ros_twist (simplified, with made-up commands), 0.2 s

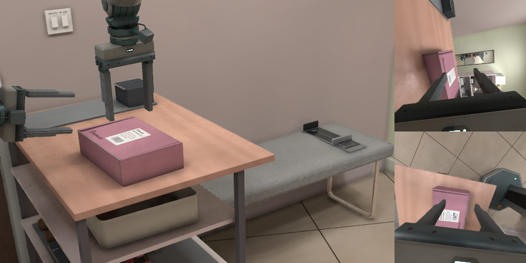R 530 30 932, 0 8 -100, -99 -15 -1, 90. L 414 194 900, 97 16 -21, 20 3 98, 83. Base. Camera 178 -1142 1331, 38 85 -36, 90 -42 -5

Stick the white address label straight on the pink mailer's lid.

right_twist: {linear: {x: -0.007, y: -0.031, z: 0.018}, angular: {x: 0.00, y: 0.00, z: 0.00}}
right_gripper: {position: 0.090}
left_twist: {linear: {x: -0.001, y: -0.002, z: 0.001}, angular: {x: 0.00, y: 0.00, z: 0.00}}
left_gripper: {position: 0.083}
cmd_vel: {linear: {x: 0.000, y: 0.000}, angular: {z: 0.00}}
